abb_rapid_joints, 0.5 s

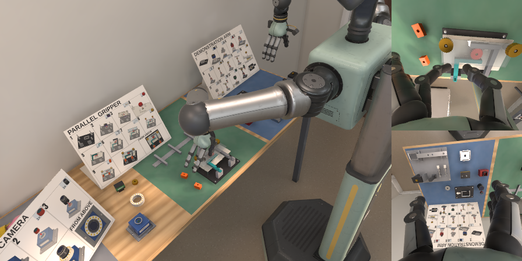R joints 138 37 -123 122 -69 31 79, 446 -187 343, 0 0 -100, 0 100 0, 126, tips 0 -75 145, 23 74 147, 0 74 147, -23 74 147. L joints 101 64 -124 116 -67 -6 -130, 421 350 92, -1 0 -100, 0 -100 0, 21, tips 0 21 144, 23 -102 130, 0 -18 145, -23 -100 132. Torso joints 769. Base. Camera -267 995 1098, 56 -49 -67, -71 -69 -9
T_ROB_R: MoveAbsJ [138.4,37.1,-123.1,121.7,-69.4,31.1,79.2], vmax, fine, tool0;
T_ROB_R: g_MoveTo 126.1;
T_ROB_R: Set_thumb [0.0,-75.3,145.1];
T_ROB_R: Set_index [23.0,73.7,146.7];
T_ROB_R: Set_middle [0.0,73.7,146.7];
T_ROB_R: Set_ring [-23.0,73.7,146.7];
T_ROB_L: MoveAbsJ [101.0,63.8,-124.0,116.2,-66.7,-5.7,-130.3], vmax, fine, tool0;
T_ROB_L: g_MoveTo 20.8;
T_ROB_L: Set_thumb [0.0,20.7,144.2];
T_ROB_L: Set_index [23.0,-101.6,129.8];
T_ROB_L: Set_middle [0.0,-17.8,144.9];
T_ROB_L: Set_ring [-23.0,-99.7,131.8];
Set_torso [769.0];
Set_base [0.0,0.0,0.0];

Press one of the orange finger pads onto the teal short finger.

T_ROB_R: MoveAbsJ [138.3,37.0,-123.1,121.5,-69.4,31.0,79.0], vmax, fine, tool0;
T_ROB_R: Set_index [23.0,73.6,146.8];
T_ROB_R: Set_middle [0.0,73.6,146.8];
T_ROB_R: Set_ring [-23.0,73.6,146.8];
T_ROB_L: MoveAbsJ [99.2,77.4,-125.1,111.9,-65.5,-7.5,-132.7], vmax, fine, tool0;
T_ROB_L: g_MoveTo 27.8;
T_ROB_L: Set_thumb [0.0,24.0,144.8];
T_ROB_L: Set_index [23.0,-102.2,129.3];
T_ROB_L: Set_middle [0.0,-21.8,146.8];
T_ROB_L: Set_ring [-23.0,-103.3,128.3];
Set_base [0.0,-0.1,0.0];
